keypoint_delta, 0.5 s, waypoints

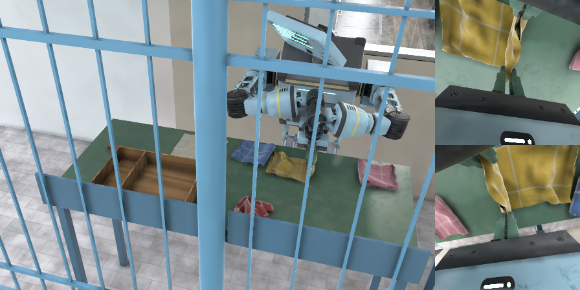R 390 1077 1525, 7 100 -6, -94 8 33, 2. L 365 1078 1425, 4 100 3, 96 -3 -27, 9. Base. Camera 1170, 0 58 82, 100 0 0

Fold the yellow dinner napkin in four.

R441497520510497495519499492 L445495518504499499512501496 B500500500
